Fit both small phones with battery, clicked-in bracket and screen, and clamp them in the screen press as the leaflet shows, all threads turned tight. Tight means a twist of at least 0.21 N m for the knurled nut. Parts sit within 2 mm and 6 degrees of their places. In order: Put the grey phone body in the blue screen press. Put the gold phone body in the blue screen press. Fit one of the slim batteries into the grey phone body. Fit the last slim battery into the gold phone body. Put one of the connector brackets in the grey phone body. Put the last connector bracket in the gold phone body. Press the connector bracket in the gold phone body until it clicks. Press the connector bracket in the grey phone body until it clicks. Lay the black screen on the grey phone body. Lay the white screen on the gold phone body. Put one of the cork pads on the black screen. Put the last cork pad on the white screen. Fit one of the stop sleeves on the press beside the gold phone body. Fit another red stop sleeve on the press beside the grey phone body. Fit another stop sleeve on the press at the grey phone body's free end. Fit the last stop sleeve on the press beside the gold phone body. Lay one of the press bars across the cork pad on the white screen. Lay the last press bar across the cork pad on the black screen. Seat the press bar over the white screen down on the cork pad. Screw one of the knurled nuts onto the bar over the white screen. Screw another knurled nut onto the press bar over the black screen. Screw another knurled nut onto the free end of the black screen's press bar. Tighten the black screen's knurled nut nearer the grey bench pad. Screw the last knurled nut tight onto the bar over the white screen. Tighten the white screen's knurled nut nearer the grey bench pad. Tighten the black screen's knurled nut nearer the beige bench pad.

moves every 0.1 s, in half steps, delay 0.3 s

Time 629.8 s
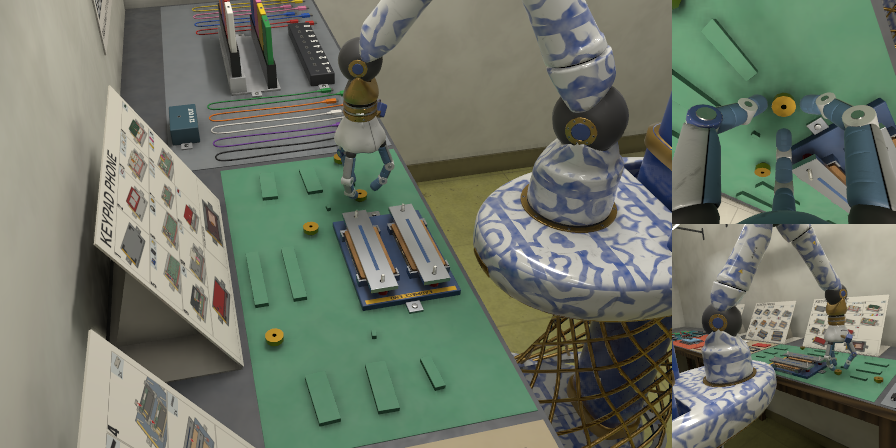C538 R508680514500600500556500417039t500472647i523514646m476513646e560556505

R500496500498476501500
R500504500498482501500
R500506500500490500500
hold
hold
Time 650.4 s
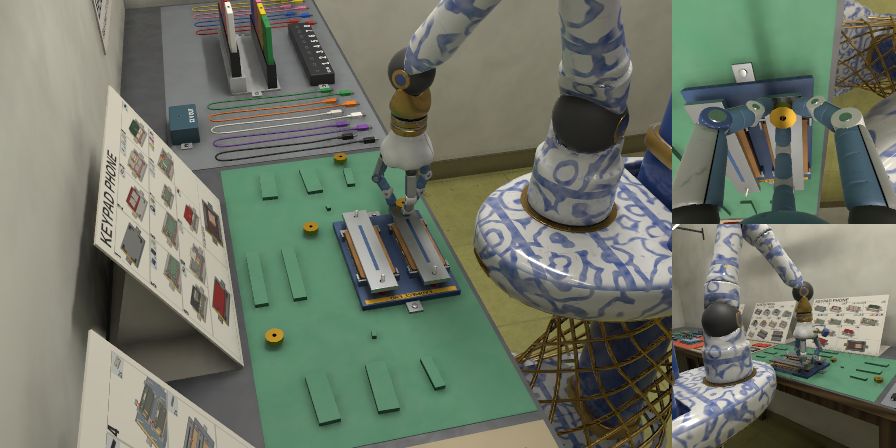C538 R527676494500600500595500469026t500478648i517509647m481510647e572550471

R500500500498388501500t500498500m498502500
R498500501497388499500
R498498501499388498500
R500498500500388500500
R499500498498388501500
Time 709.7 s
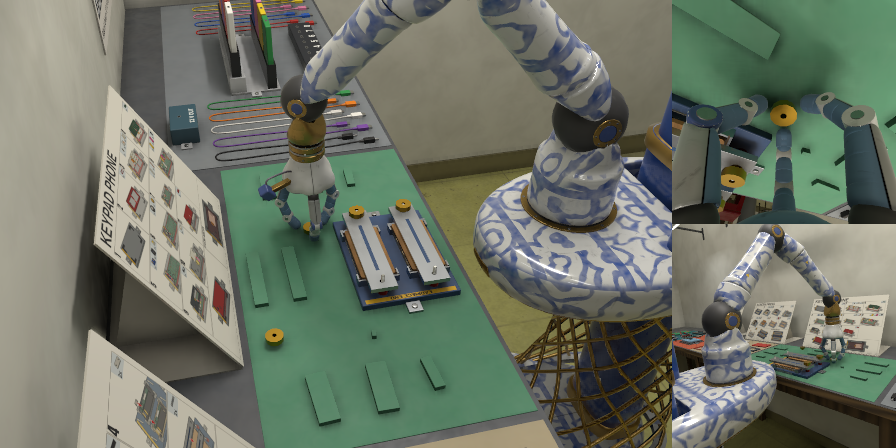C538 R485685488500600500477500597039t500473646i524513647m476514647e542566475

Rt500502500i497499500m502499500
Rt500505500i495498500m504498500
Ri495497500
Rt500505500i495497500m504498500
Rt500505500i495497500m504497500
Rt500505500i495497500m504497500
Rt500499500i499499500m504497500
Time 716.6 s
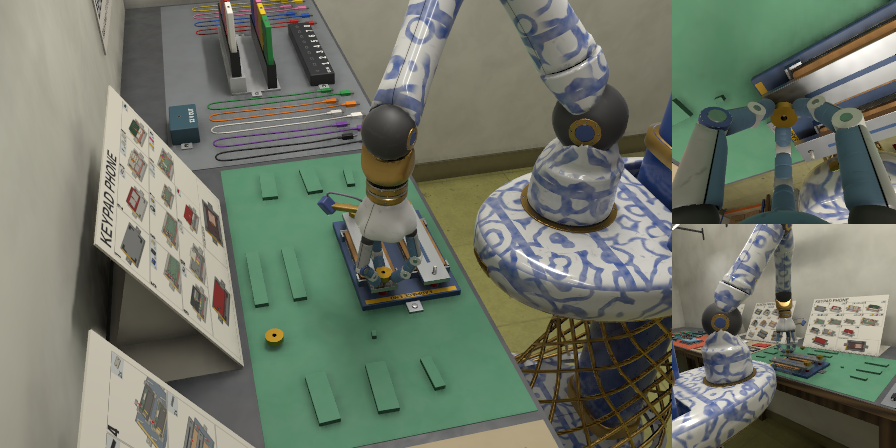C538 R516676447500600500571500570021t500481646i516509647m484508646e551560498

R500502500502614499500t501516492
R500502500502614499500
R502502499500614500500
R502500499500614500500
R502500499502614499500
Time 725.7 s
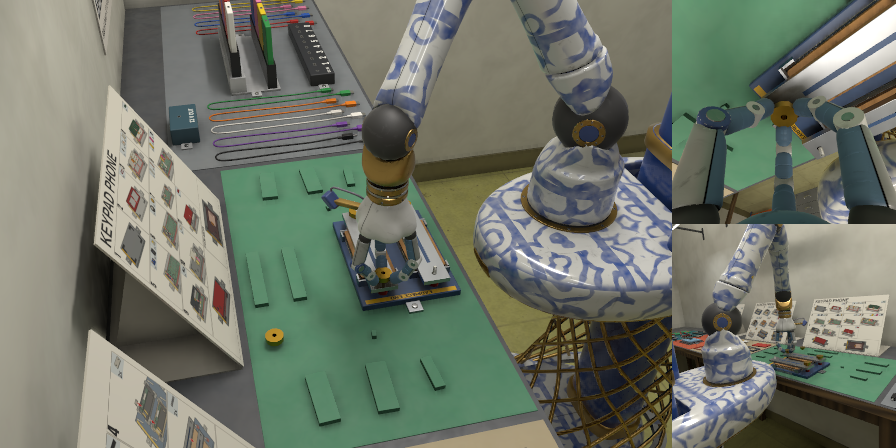C538 R516676447500600500591500541022t500480646i516509646m484509646e555557491

R502500499502614499500t500515493i480489488m518491489
R500498500502612499500m518491490
R502500499500612500500
R503500501500614500500
R503498501502614499500
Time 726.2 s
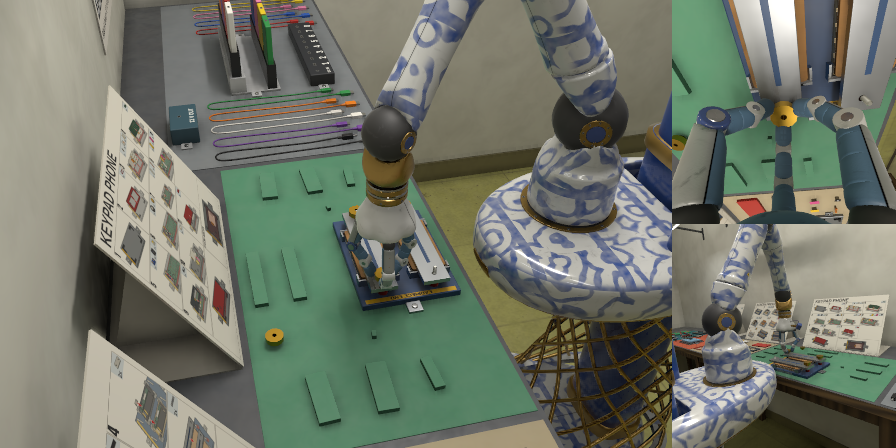C538 R516676447500600500579500439021t500481646i516509646m485508645e559554483

R502498499502612499500
R502500499500612500500
R502500499501612502500
R502498499503612501500i481489489m519493490
R502498499500614500500
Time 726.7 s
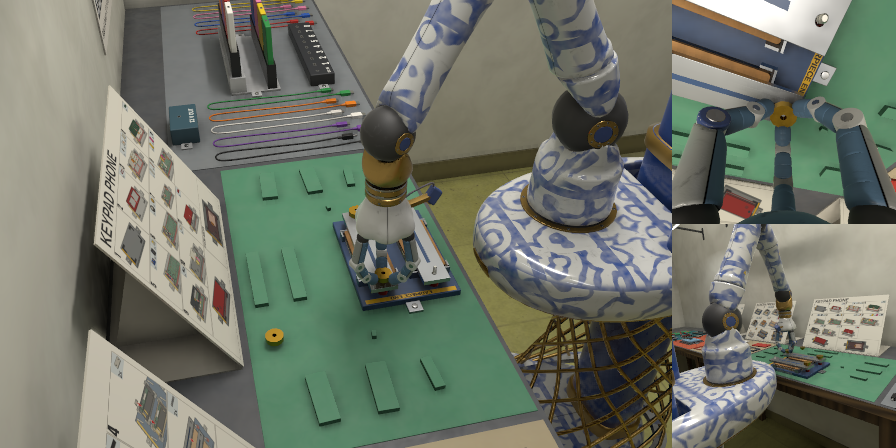C538 R515676447500600499483500401021t500480646i516509646m484508646e562553477

R502500499500614500500
R500500500500612500500
R499500498500612500500
R499498498501612502500
R499498498503614501500
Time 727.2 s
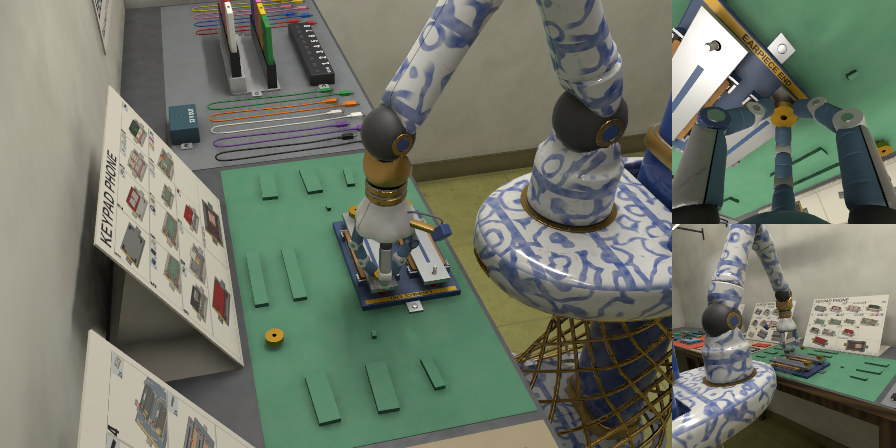C538 R515676447500600500405500469021t500481646i516509646m484508646e564553472

R499500498500614500500
R499500498500612500500
R499498498501612502500
R499498498501612502500
R498498501501614502500m520493489
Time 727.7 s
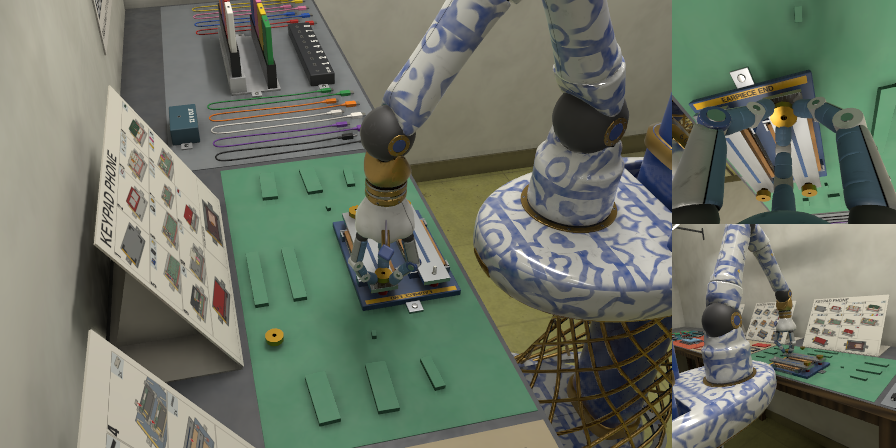C538 R516676447501600500428501570021t500481646i516509646m484508646e566553467

R498498501501614502500
R498498501501612502500
R498498501501612502500
R498500501501612502500
R499500503501612502500
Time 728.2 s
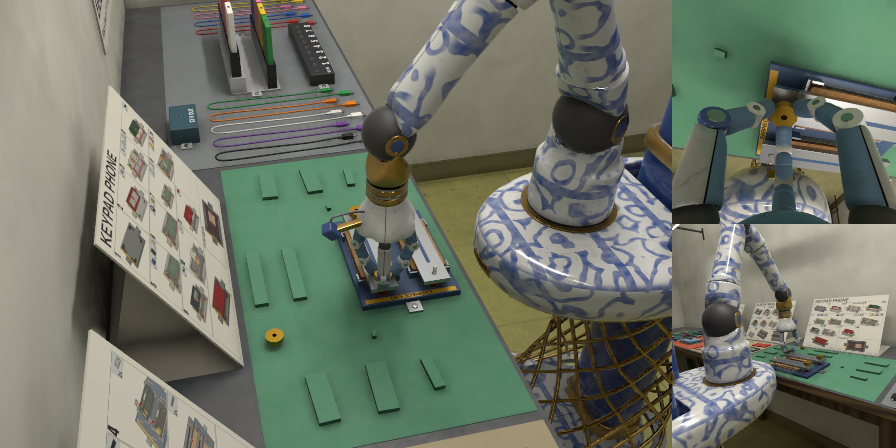C538 R516676447500600500528500596021t500481646i516509646m485509646e569554462

R499498503502614499500e515508464
R501498504502606499500e523516444
R499498503501564502500
R501498504501522502500
R501498504t499512494i483490490m516494492
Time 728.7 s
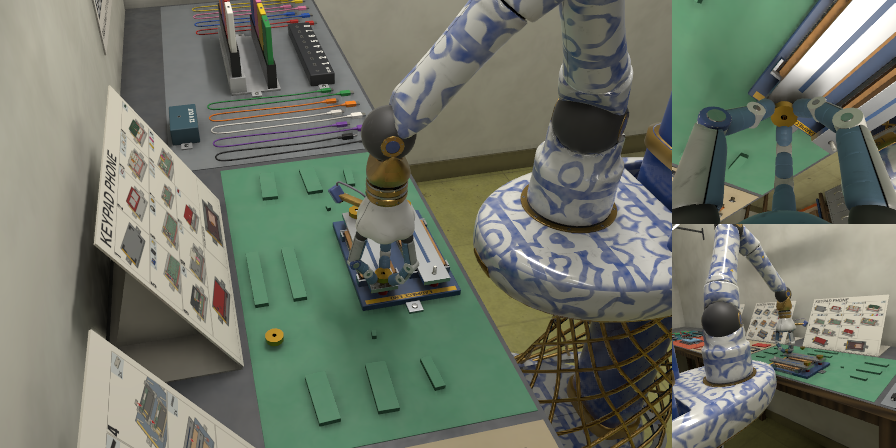C538 R516676446501600499598499522021t500481646i516509646m485509646e573556452

Rt499514493i481489489m519493490
Rt500511495i485491492m515494493
Rt500504499i495497498m505498498e503502491
R501498504500496500500t500499500i501500500m499500500
R501500504500492500500t500499500i501501500m499501500
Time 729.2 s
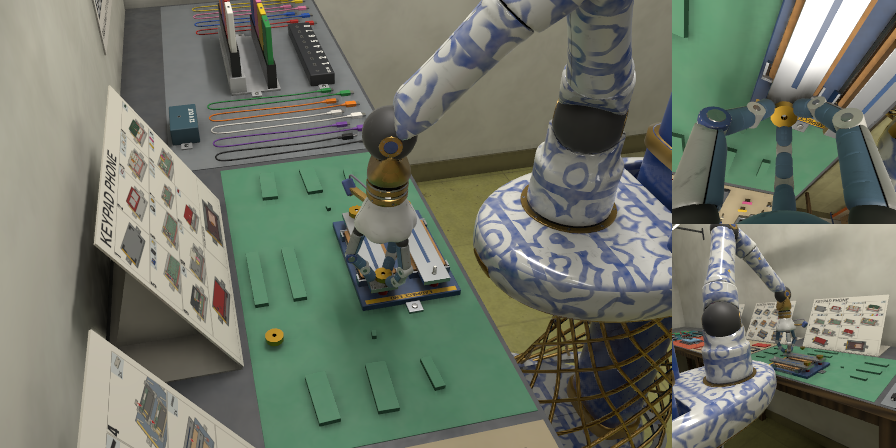C538 R516676446500600500599500512021t500481646i516510646m485509646e574556451

R501500504502482499500t500498499i501501499m499501499
R501500502502450499500t500498499i502501499m500501499
R500500500499416498500t500496500i504502500m499502499
R500498500499398498500t500498500m499502499
R500498500500390500500i503502500m497502500
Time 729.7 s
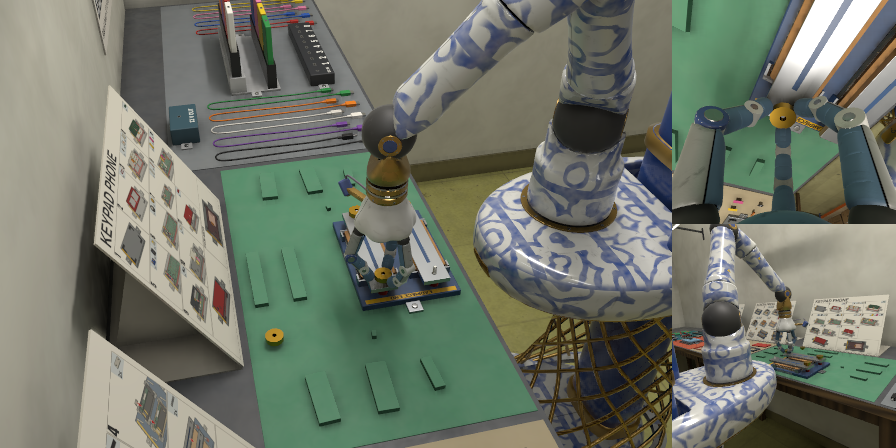C538 R516676447500600500595500531027t500478646i517511646m481510646e574556451

R500500500500388500500t500499501
R498500501499388498500i502501501m498501501
R497498499499388498500i501500501
R499498498499388498500t500499500
R500500500499388498500
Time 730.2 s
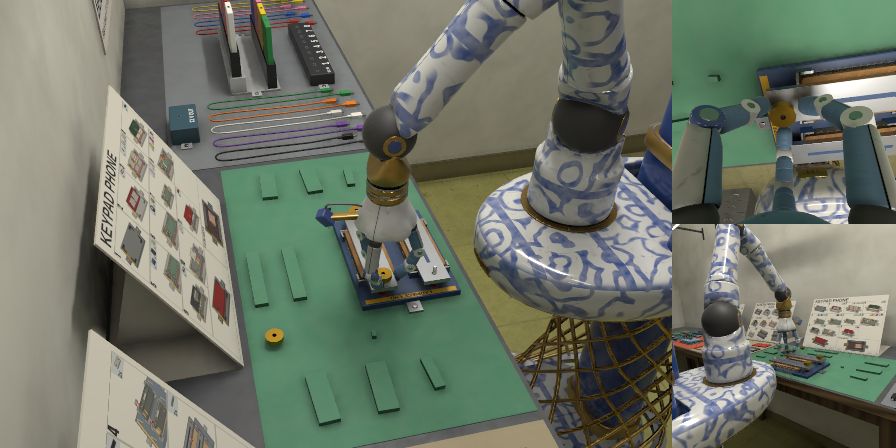C538 R516676447500600500521500598034t500475647i522513646m479513646e570554458

R500500500499386498500
R499500498499388498500
R499500498497388499500
R500498500497388499500
R500498500499386498500
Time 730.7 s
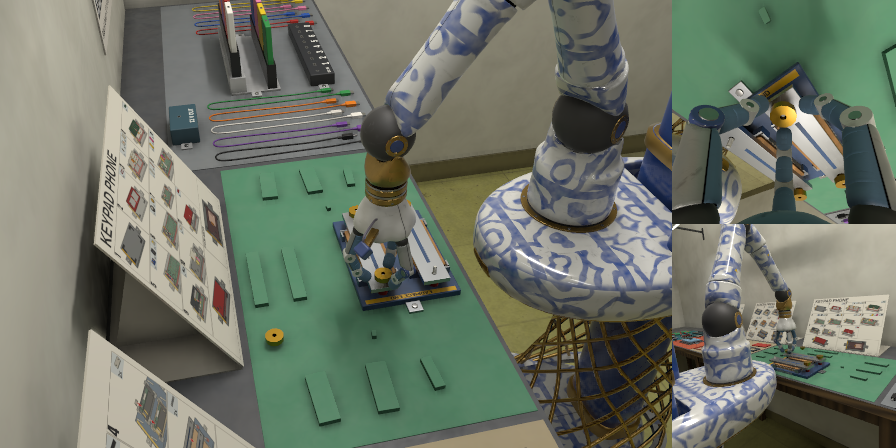C538 R515676447500600500423500564036t500474647i522513647m478513646e567553464

R502500499500388500500
R502502499500388500500
R503500501499386498500
R500500500499388498500
R500500500499388498500
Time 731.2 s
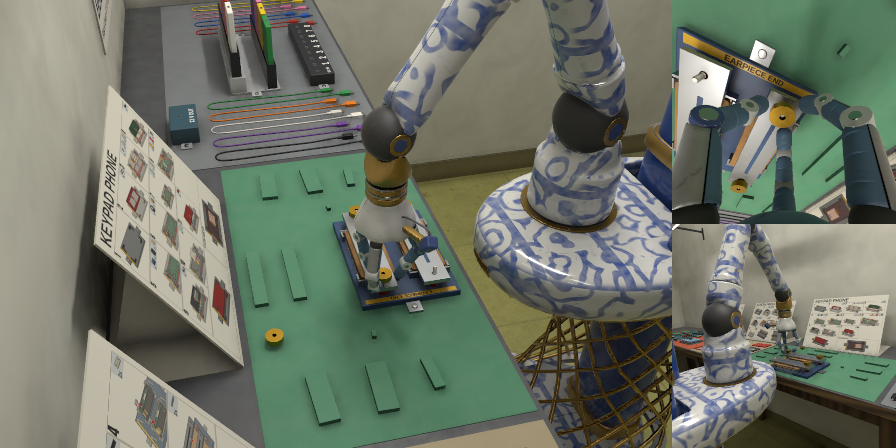C538 R516676446500600500407500462036t500474647i522513647m478513646e565553470

R502500499500388500500e495500510
R502500499500386500500
R502500499499388498500
R501500502499388498500
R501498502500386500500
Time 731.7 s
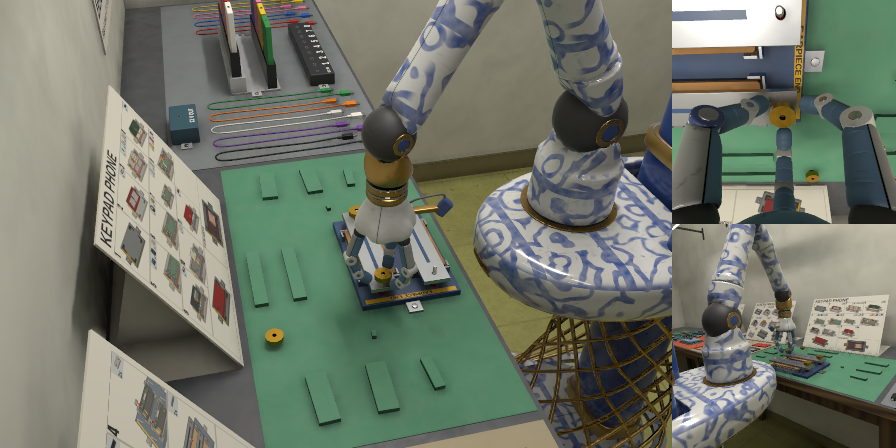C538 R516676446500600500491500400036t500474647i522513647m478513646e563553474

R501498502498386501500
R498500501497388499500
R498500501499388498500
R500500500500388500500
R501500502498388501500
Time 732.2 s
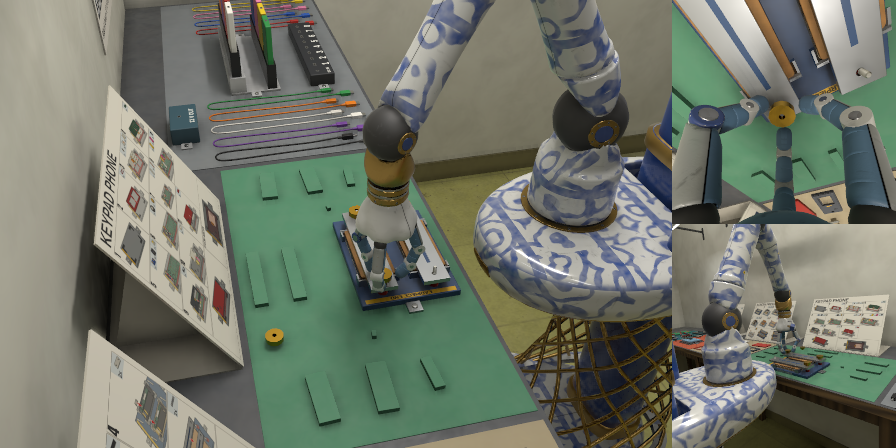C538 R516676447500600500583500445036t500474647i522513647m478513646e561553479

R499500503500388500500
R499502503500388500500
R500502500499394498500e474518551
R500500500497434499500
R498498501
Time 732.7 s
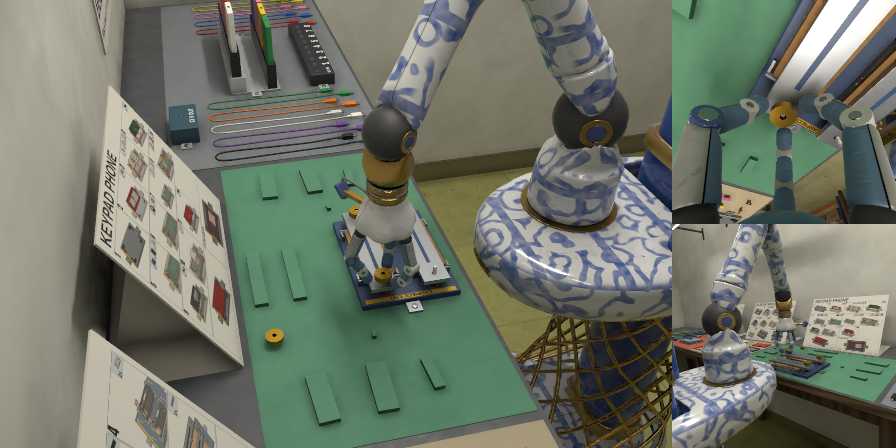C538 R516676447500600500588500548036t500474647i522513647m478513646e557555486

R502500499500498500500
R500500500
Rt500503500i497498500m502499500
Rt500505500i495497500m504497500
Rt500505500
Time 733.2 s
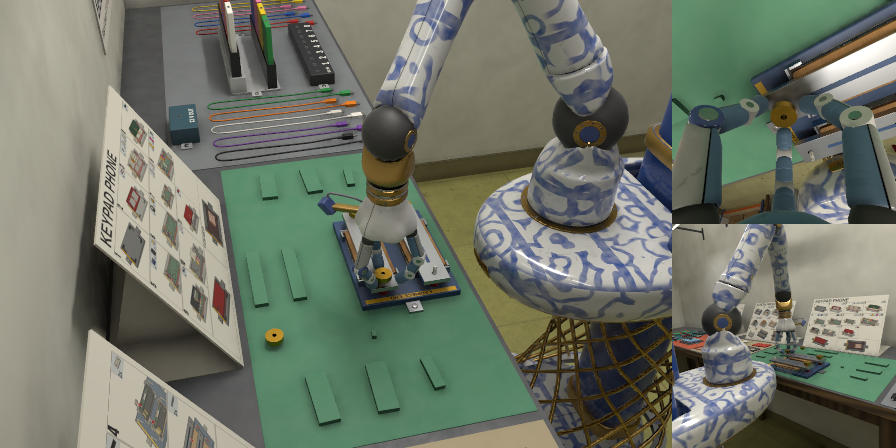C538 R516676447500600500570500571036t500474647i522513647m478513646e555557491

Rt500505500i495497500m504497500
Rt500501500i495497500m504498500
Ri499499500m504498500
Rt500502500i497498499m501500500
Rt500509497i490494495m508496496
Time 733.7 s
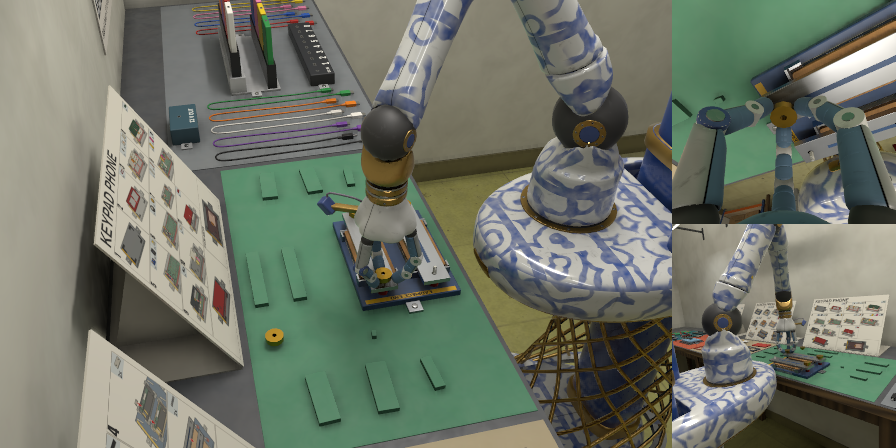C538 R516676447500600500570500571025t500479647i517510648m483510647e555557491

Rt500514494i484491491m514492492
Ri484491491m514492492
R500500500500508500500e495502508
R502500499500548500500e496500505
R502498499500590500500
R502498499502608499500i483492491m514491492
R502500499502614499500t500514494i481491490m515489491
R502500499501614502500t500516492i478491488m517488489
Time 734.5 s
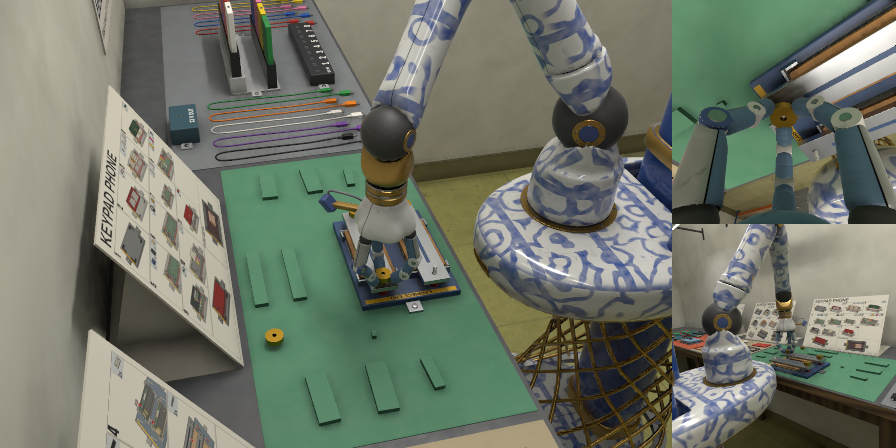C538 R516676447500600500586500551021t500481646i516508647m485510646e555557491

R502498499501614502500i478490487m518488489
R501498497502612499500
R501500497502612499500i478491488m518488489
R501498497500612500500
R501498497500612500500
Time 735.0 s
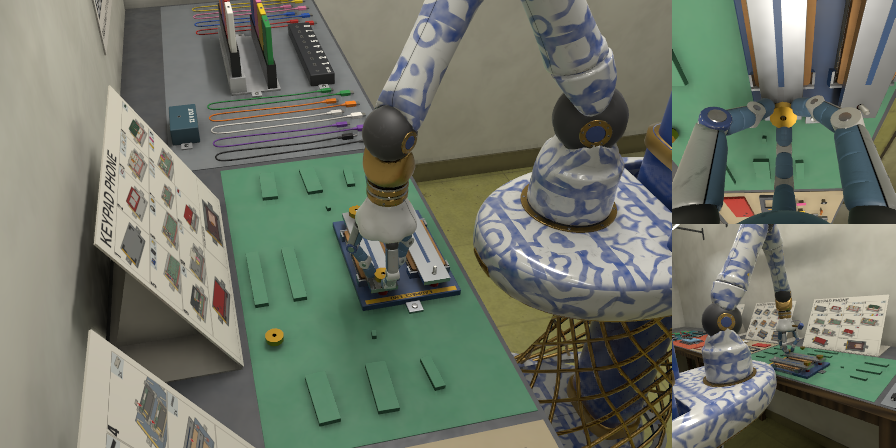C538 R516676447500600500585500448021t500481646i516508647m485509646e559554483

R499500498503614501500
R499498498503614501500
R499498498500614500500
R500498500500612500500
R500498500501612502500
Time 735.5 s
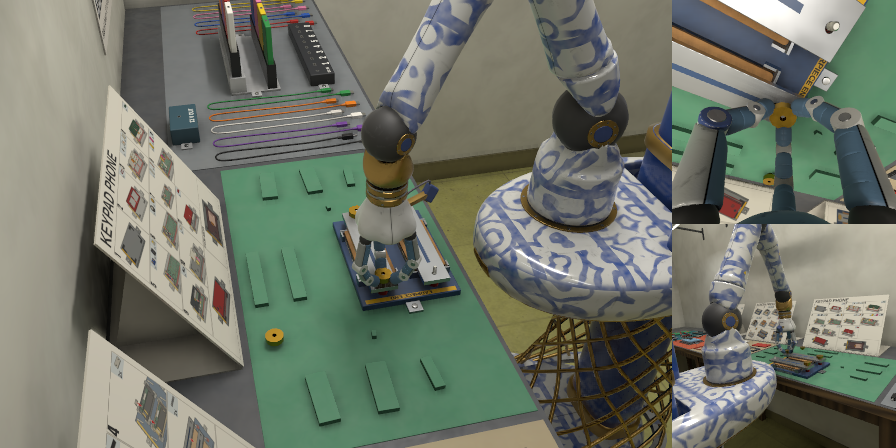C538 R516676447500600500493500400021t500480646i516508646m484509646e562553477

R500498500501612502500
R498498501500612500500
R498498501500612500500
R498498501501614502500
R498498501501614502500
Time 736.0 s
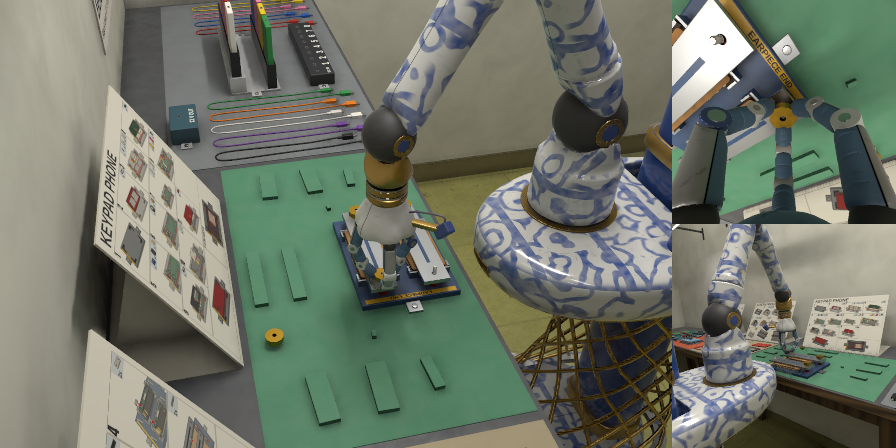C538 R516676446500600500409500459021t500481646i515508646m484509646e564553472

R500498500500612500500
R501498502500612500500
R501498502501612502500
R501498502503614501500i479492488m519487488
R501498502500614500500
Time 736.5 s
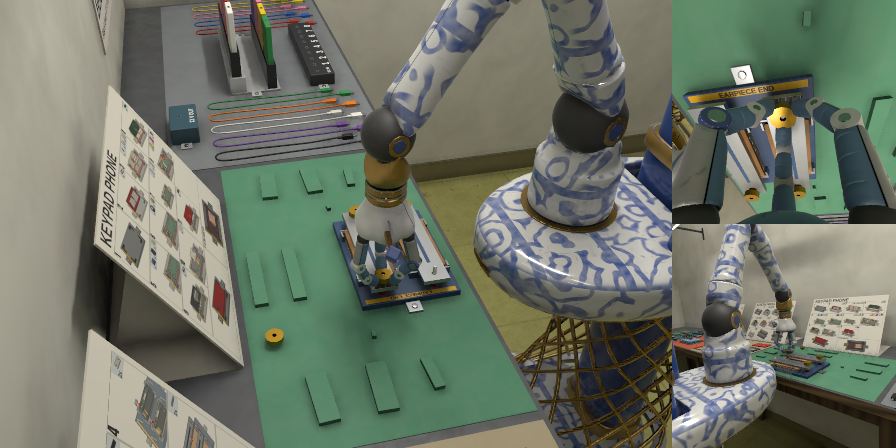C538 R515676447500600499421501561021t500481646i515508646m484509646e566553467

R501498502500612500500
R501498502501612502500
R503498501503612501500
R503498501501612502500
R503498501501612502500
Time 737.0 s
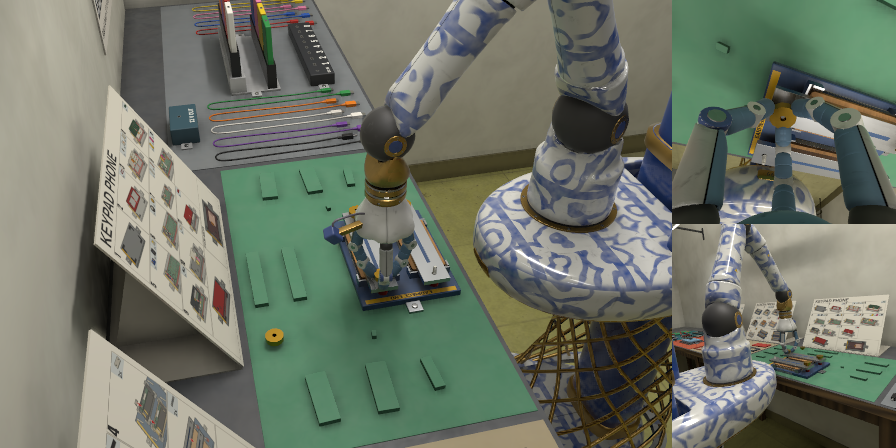C538 R515676447500600499518501598021t500481646i515508646m484508646e569554461

R503498501501614502500
R502498499500604500500e520512454
R500496500500564500500
hold
R500496500500502500500
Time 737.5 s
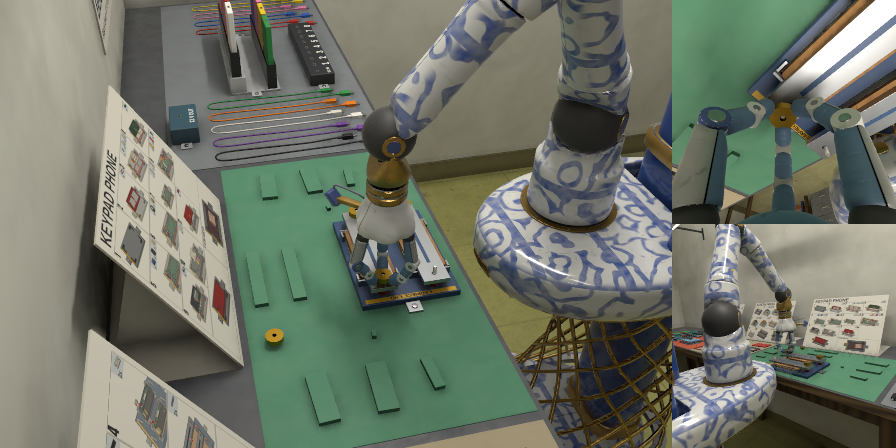C538 R516676447500600499595500531021t500481646i515508646m483508646e573556453

Rt500511495i485495493m514491493
Rt500509497i488496495m510493495
Rt500503499i496499498m504498498e506502494
R500498500500498500500t500499500i500500499m500500499
R500498500502494499500i501500499m499500499
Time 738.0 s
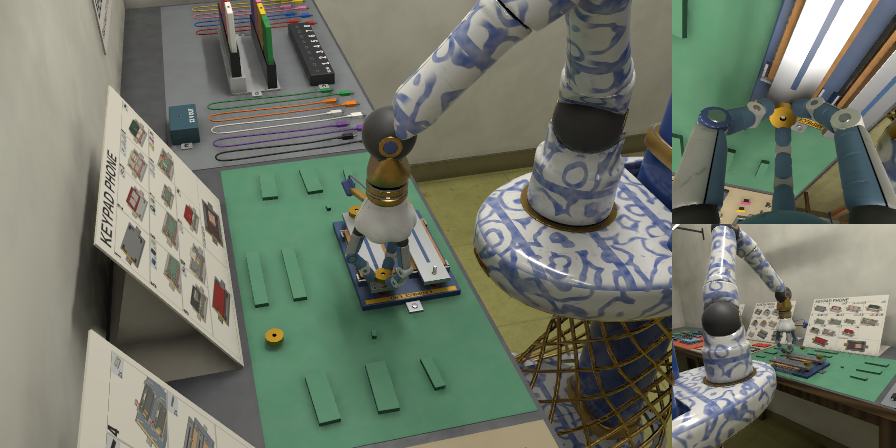C538 R516676447500600499599500513022t500481646i515509647m483509646e573556451

R501498502502484499500t500499499i501500499m499500499
R500500500500452500500t500498499i501501500m498501500
R500500500500418500500t500495499i505503500m496503500
R500498500499398498500t500495500i505503500
R500498500499390498500t500498500
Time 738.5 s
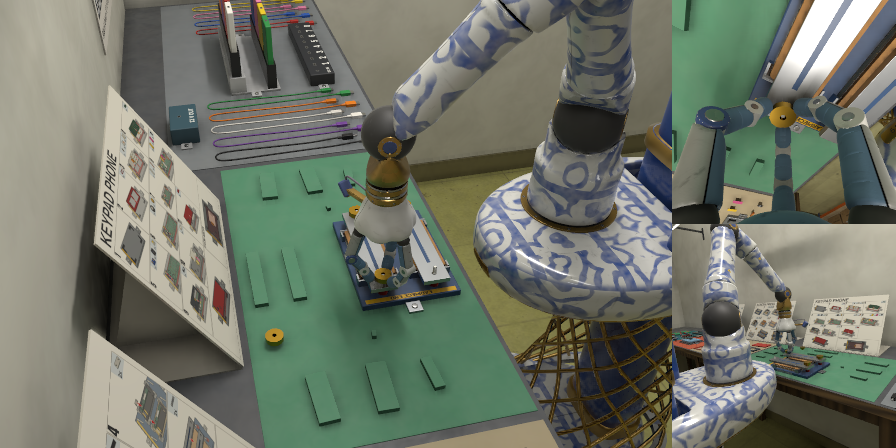C538 R516676447500600500595500531027t500478646i517510646m481510646e573556451

R498498501497388499500
R498500501499388498500
R500500500499388498500
R499498498499390498500
R498498501500390500500
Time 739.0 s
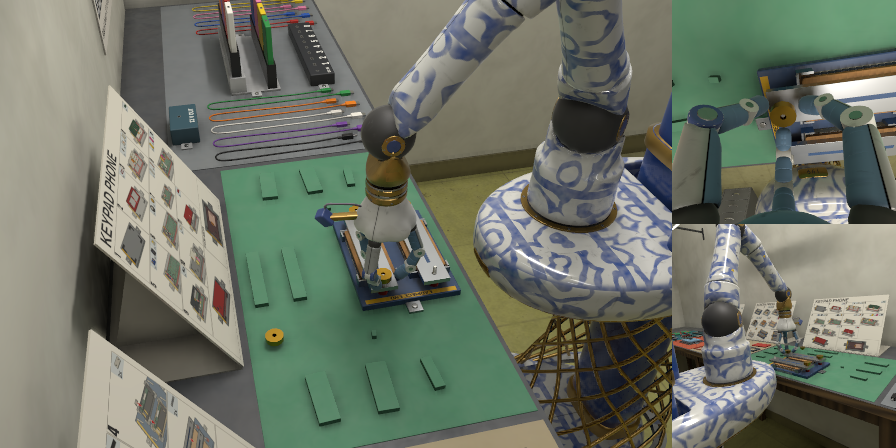C538 R516676447500600500521500598036t500474646i522513646m477512646e570554459

R500500500497388499500
R500500500499386498500
R499500498499388498500
R499500498499390498500
R500500500499388498500
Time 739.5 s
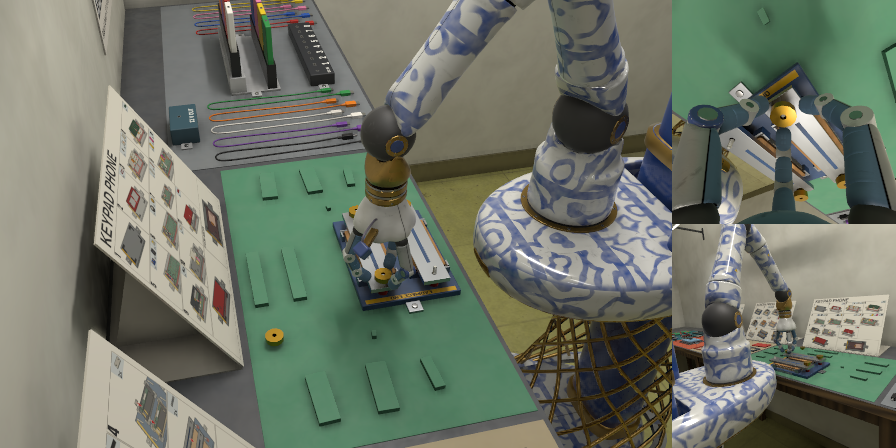C538 R515676447500600500424500565036t500474646i522513646m477512646e567553465

R502500499499388498500
R502500499497388499500
R502498499497388499500
R501498502500386500500
R502500499500388500500
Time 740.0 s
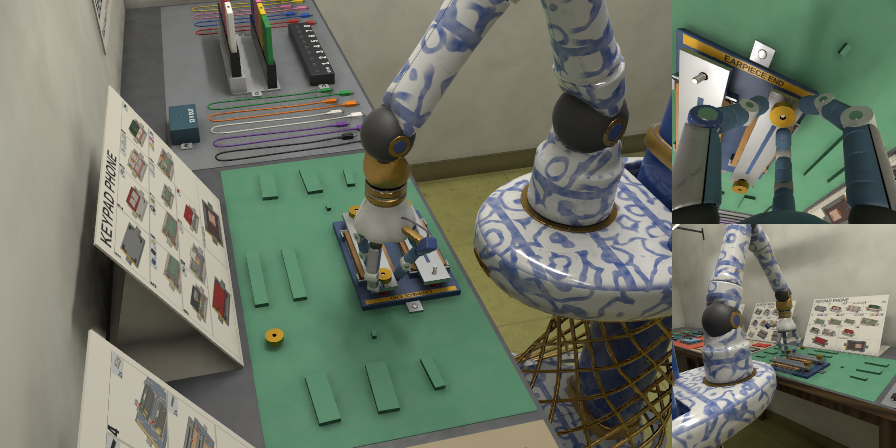C538 R516676446500600500407500464036t500474646i522513646m477512646e565553470

R502502499499388498500
R501500502499388498500
R501500502500388500500
R502500499500388500500e495502510
R500500500499388498500
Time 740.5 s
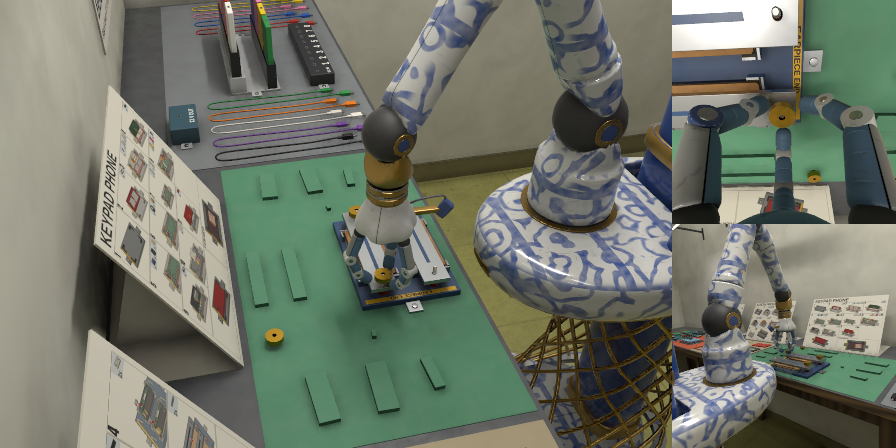C538 R516676447500600500488500401036t500474646i522513646m477512646e563553475

R500500500499388498500
R499500503498388501500
R501500502498388501500
R500500500500388500500
R498500501500388500500
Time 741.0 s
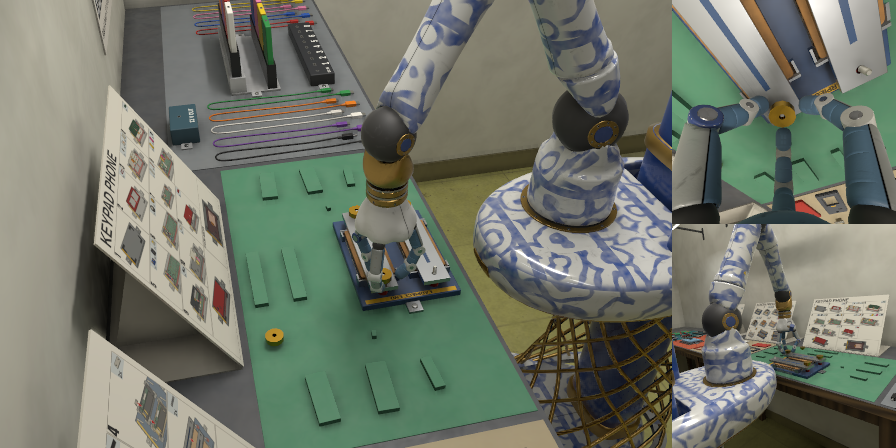C538 R516676447500600500582500443036t500474646i522513646m477512646e561554480

R499500503499388498500
R501500502499388498500
R500500500497396499500e476514547
R500500500498436501500
hold
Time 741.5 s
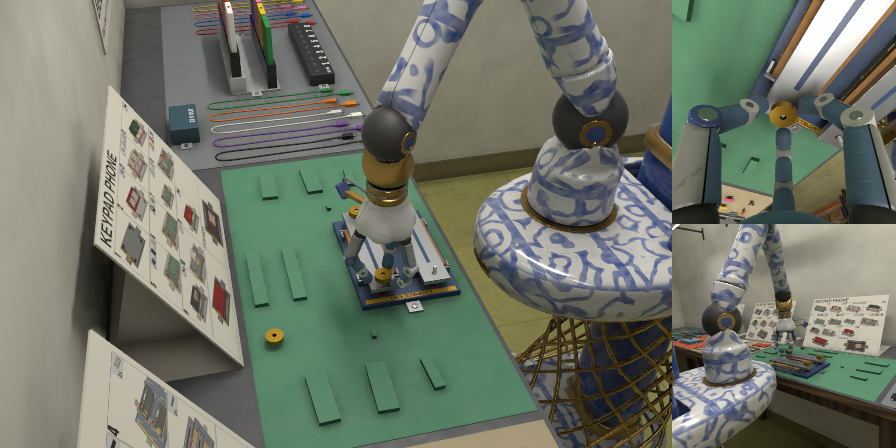C538 R516676447500600500589499546036t500474646i522513646m477512646e557555486

R501500497500498500500
hold
Rt500501500i498499500m502500500
Rt500504500i496498500m504499500
hold
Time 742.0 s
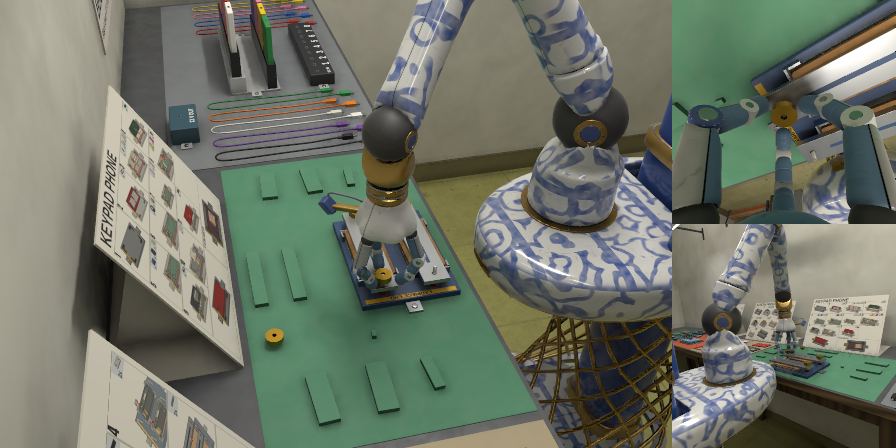C538 R516676447500600500572500569036t500474646i522513646m477512646e555557491

Rt500504500i496498500m503498500
Rt500504500i496498500m503498500
Ri496497500m503498500
Rt500499501i501500500m503498501
Rt500498500m503498500
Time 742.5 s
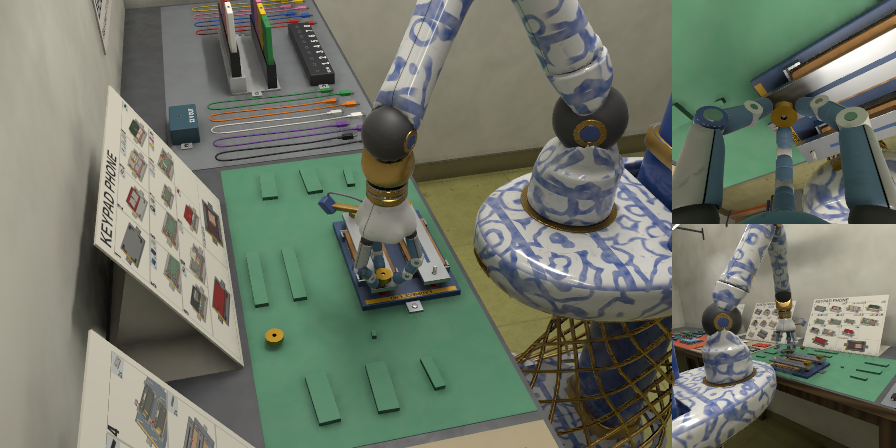C538 R516676447500600500573500569027t500479646i518511647m481511646e555557491

Rt500503499i494497498m503498499
Rt500510496i486492494m510494494
R500500500500508500500t500510496m510494494e497504509
R500498500500546500500t500510496i485491493m512493493e497502507
R500498500500588500500t500511495i484491492m512492493
R502500499500606500500i484491491m513492492
R502498499500610500500t500513494i482490490m515490491
